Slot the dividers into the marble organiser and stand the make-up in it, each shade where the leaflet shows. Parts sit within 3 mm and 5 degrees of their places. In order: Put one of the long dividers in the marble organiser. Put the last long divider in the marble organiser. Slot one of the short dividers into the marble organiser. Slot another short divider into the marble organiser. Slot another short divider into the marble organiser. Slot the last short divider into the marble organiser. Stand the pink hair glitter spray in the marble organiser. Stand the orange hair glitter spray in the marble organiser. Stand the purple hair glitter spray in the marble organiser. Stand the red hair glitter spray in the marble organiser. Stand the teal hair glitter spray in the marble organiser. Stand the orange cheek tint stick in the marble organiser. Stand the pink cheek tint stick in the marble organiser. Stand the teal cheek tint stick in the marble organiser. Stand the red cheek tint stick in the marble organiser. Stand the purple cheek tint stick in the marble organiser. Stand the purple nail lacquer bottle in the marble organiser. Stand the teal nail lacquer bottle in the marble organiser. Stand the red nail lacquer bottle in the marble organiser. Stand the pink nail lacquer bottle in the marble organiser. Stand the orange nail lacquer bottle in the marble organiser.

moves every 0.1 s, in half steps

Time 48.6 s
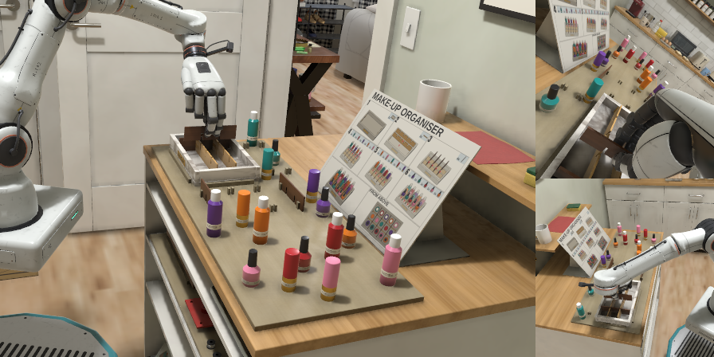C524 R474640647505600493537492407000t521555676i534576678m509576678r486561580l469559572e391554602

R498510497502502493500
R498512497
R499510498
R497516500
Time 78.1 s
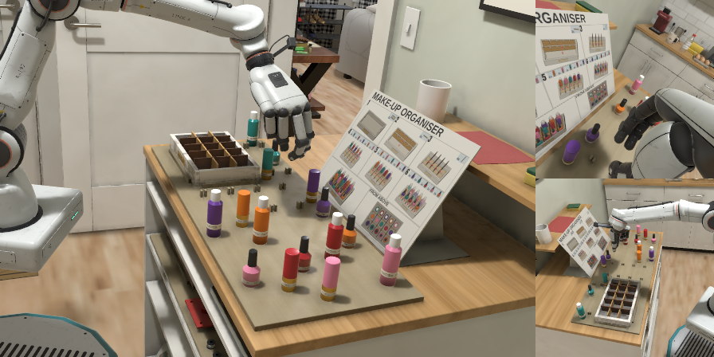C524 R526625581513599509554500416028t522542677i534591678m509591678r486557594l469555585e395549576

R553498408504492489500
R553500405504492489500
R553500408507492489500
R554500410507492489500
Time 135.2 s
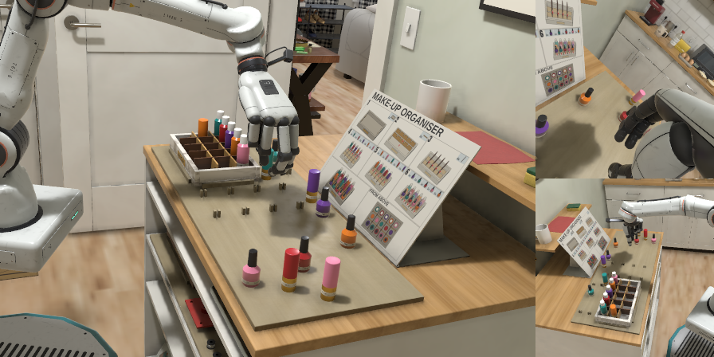C524 R514625556498600500551501414034t521539677i534594678m509594678r486557594l470556584e392547571

R543498396499496496500
R542500394
R543500396499496498500
R543498396
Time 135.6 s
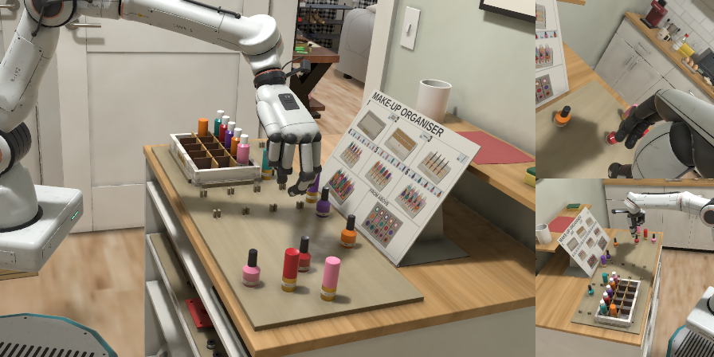C524 R524626534498600500554501416034t521539677i534594678m509594678r486557594l470556584e399550565

R541498397499496496500
R542498398
R541500400498498497500
R542504398498496497500
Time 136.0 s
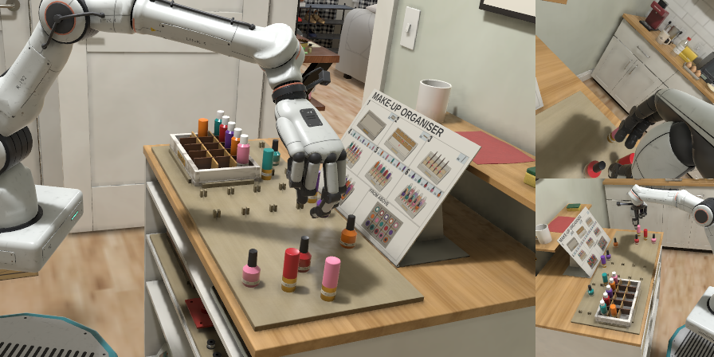C524 R534626512498600500556501417034t521539677i534594678m509594678r486557594l470556584e409556558

R542510398
R539526406499498496500
R533542421500498497500
R521546448498498497500
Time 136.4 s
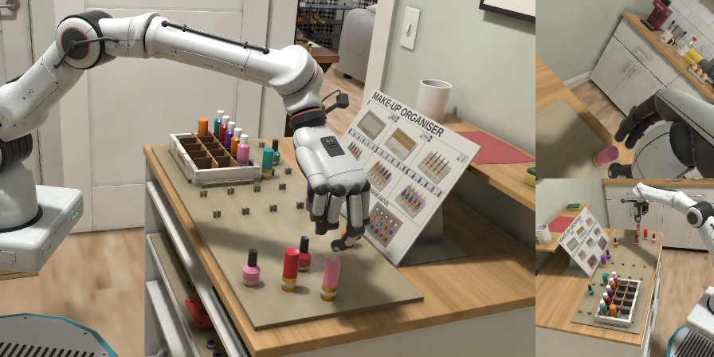C524 R542632493499600501558501419034t521539677i534594678m509594678r486557594l470556584e419565549

R512542476498498497500
R504524495
hold
R498500501
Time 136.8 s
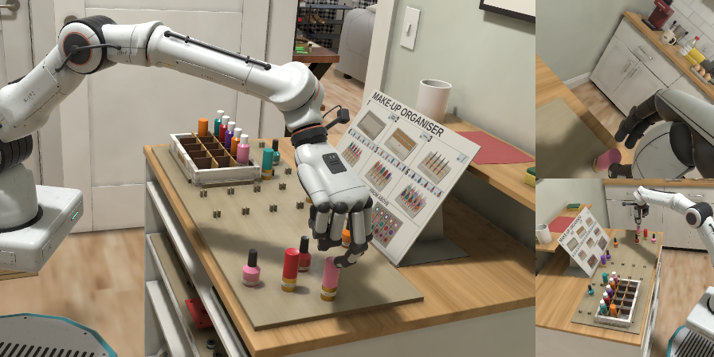C524 R543637491499600500559501419034t521539677i534594678m509594678r486557594l470556584e421567547

hold
hold
hold
R500498503
hold
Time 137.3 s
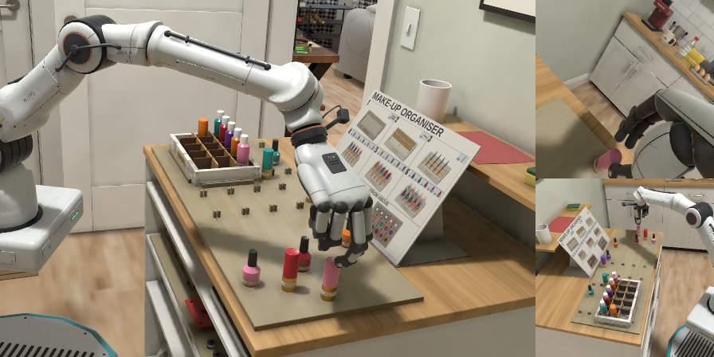C524 R543637491500600500559500419034t521539677i534594678m509594678r486557594l470556584e421567547

hold
hold
R497512502t500505500i500494500m500495500
R497528502
R497532502t500505500i500494500m500495500
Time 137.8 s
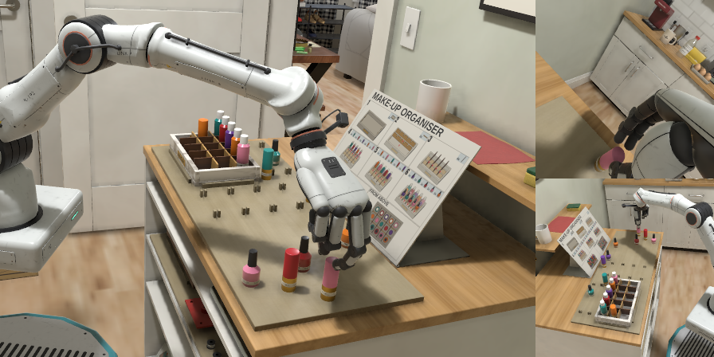C524 R543639492500600500559500419028t521542677i534590678m509591678r486557594l470556584e421567547

R497522500t500505500i500494500m500495500
R497512500i500494500m500495500
R497506500t500502499i499498499m500499499
Rt501507497i499498498m500499498r500500497l500500498
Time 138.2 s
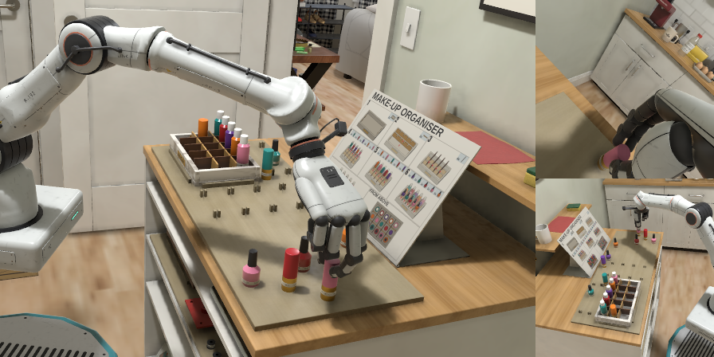C524 R543644492500600500559500419021t521544677i534585679m509587678r486557594l470556584e421567547

Rt501513496i499496498m500497498r500500496l501500496
Ri499494498m499495498r500500496
R498494501r500500496l501501496
R500470500r500500496l501501496
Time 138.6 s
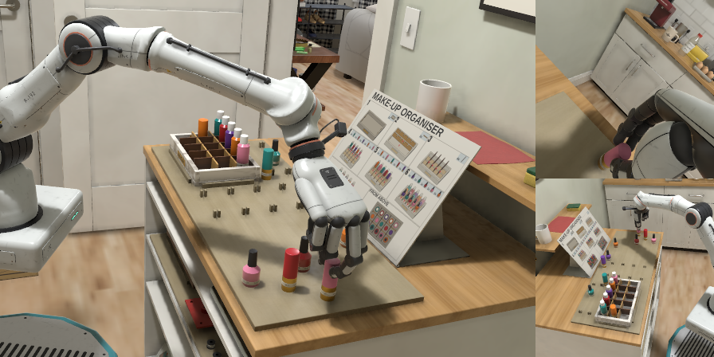C524 R543644492500600500559500419019t521546676i534586678m508588677r486557589l470556580e421567547

R500440500r500500496
R496412505r500501496l500501497
R491400515500498500500r499501496l500501497
R482408539500496500500
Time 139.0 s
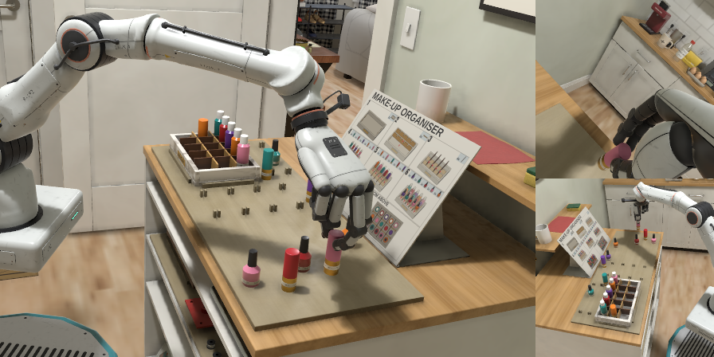C524 R542628493500600500559500419019t521546676i534586678m508587677r486558584l470558575e419565548

R470426566500496500500r499501497l500501497
R461458586500496500500
R457482594r500502498l500501498
R455494601500496503500
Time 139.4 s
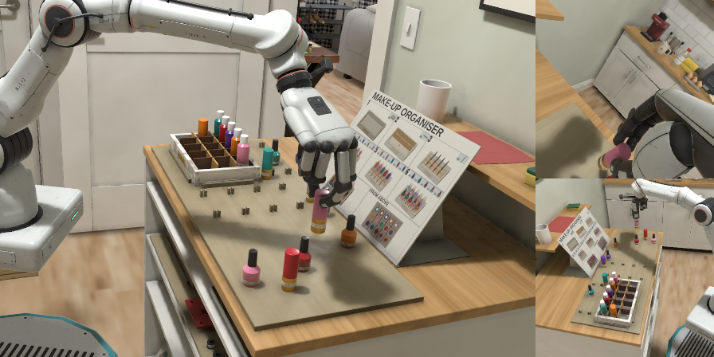C524 R535617510501600499561499421019t521546676i534586678m508587677r486559581l469559572e408556556

R454498604500494503500
R454500604501494502500r499502499
R456500600501496502500
R456498600502496503500
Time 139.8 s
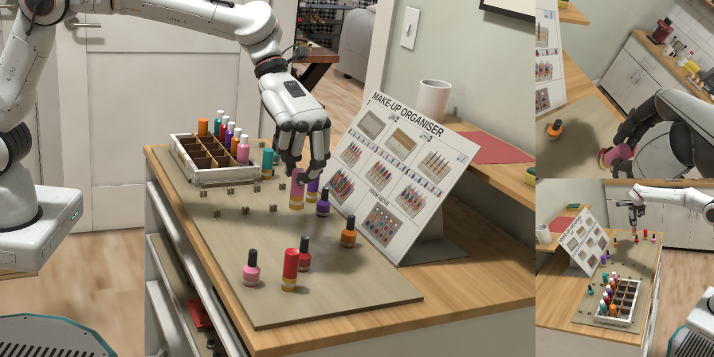C524 R526617529502600499564498423019t521546676i534586678m508587677r485561580l469559572e396549564

R453500603502494503500
R455500598501494502500
R455500598501494502500
R455500601501494502500
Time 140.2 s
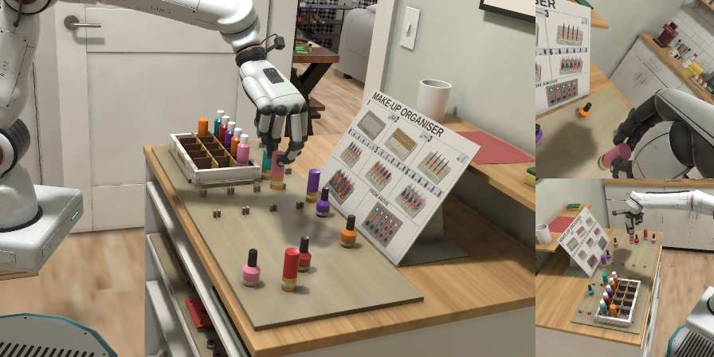C524 R515617554502600499567498426019t521546676i534586678m508587677r485561580l469559572e385545568

R455498601501494502500
R456500600502494503500
R456500600502494503500
R455500601501494502500
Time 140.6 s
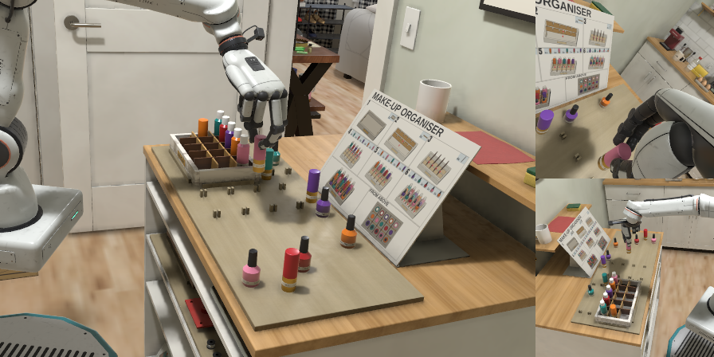C524 R505617576502600498570498428019t521546676i534586678m508587677r485561580l469559572e378543571

R455500601
R456500600502496503500
R456500603502494503500
R455500601501494502500
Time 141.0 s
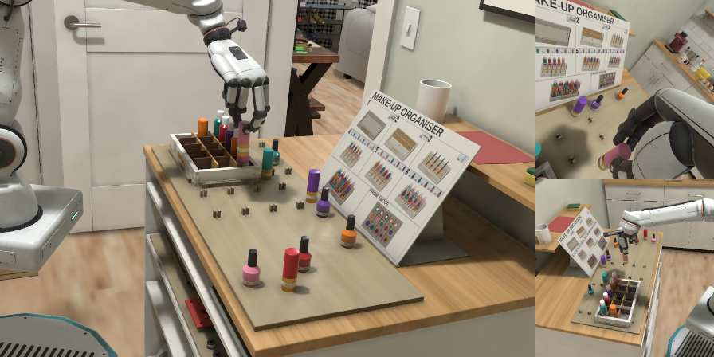C524 R496617599502600498572497431019t521546676i534586678m508587677r485561580l469559572e375543573

R455500598501494502500
R455500601502494503500
R456500600501494502500
R458500599501494502500
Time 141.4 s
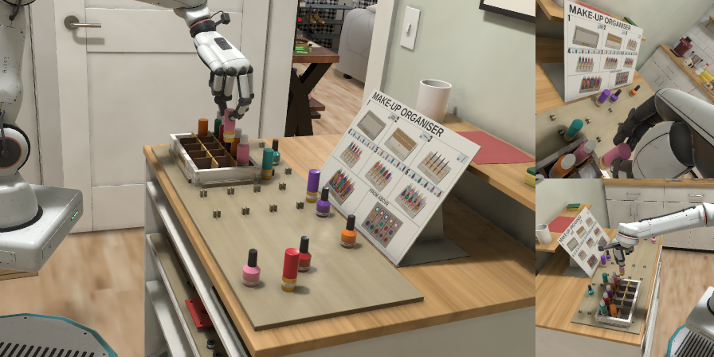C524 R486617620503600498575497434019t521546676i534586678m508587677r485561580l469559572e375543577

R456500600
R456504600502496503500
R457510597503494500500
R460526589
